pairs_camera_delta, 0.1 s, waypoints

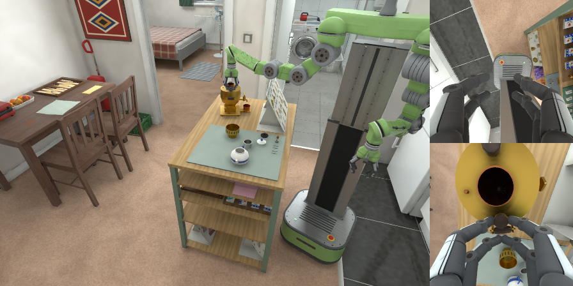R 112 -377 1742, 2 81 58, 100 4 -9, 20, tips 18 -18 146, 18 18 146, -18 6 143, -18 -6 143. L 729 142 1252, 2 81 58, -78 -35 51, 40, tips 18 28 146, 18 -28 146, -18 -28 146, -18 28 146. Base. Camera 1794, -2 -81 -58

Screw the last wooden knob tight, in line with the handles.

R: position x=-10 y=-2 z=+3 rotation rx=+0.6 ry=+28.7 rz=+20.4 grip=-14 thumb thumb_x=+0 thumb_y=+11 thumb_z=-4 index index_x=+0 index_y=-16 index_z=-6 middle middle_x=+0 middle_y=-5 middle_z=-2 ring ring_x=+0 ring_y=+6 ring_z=-3 | L: position x=+1 y=+1 z=+0 rotation rx=-0.5 ry=+0.1 rz=-0.1 grip=-1 thumb thumb_x=+0 thumb_y=+0 thumb_z=+0 index index_x=+0 index_y=+0 index_z=+0 middle middle_x=+0 middle_y=+0 middle_z=+0 ring ring_x=+0 ring_y=+0 ring_z=+0 | base forward=+0 left=+0 turn_left=+0.0
